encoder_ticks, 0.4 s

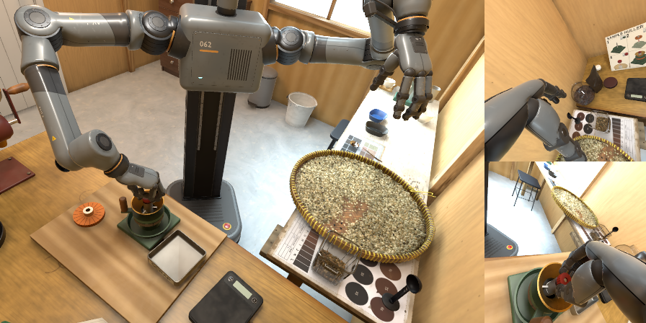R joints 58 89 -89 101 -42 47 86, 449 -246 890, 0 0 -100, 3 100 0, 18, tips 17 31 123, 25 65 124, 6 66 124, -13 40 59. L joints 54 86 -12 117 86 -96 43, 523 305 1282, 0 0 -100, -100 0 0, 96, tips 17 13 122, 29 -106 123, 6 -107 125, -18 -107 121. Torso joints 669. Base. Camera 1018 -179 1557, -71 25 -66, 19 97 16
2711,3057,1036,3202,1566,2587,3028,18,17,31,123,25,65,124,6,66,124,-13,40,59,2668,3031,1908,3384,3026,956,2540,96,17,13,122,29,-106,123,6,-107,125,-18,-107,121,669,0,0,2048

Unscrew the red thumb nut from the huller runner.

2802,2855,1032,2998,1436,2995,2621,3,20,58,112,24,50,120,6,52,118,-13,41,58,2666,3031,1909,3383,3027,956,2539,96,17,13,122,29,-106,123,6,-107,125,-18,-107,121,669,0,0,2048
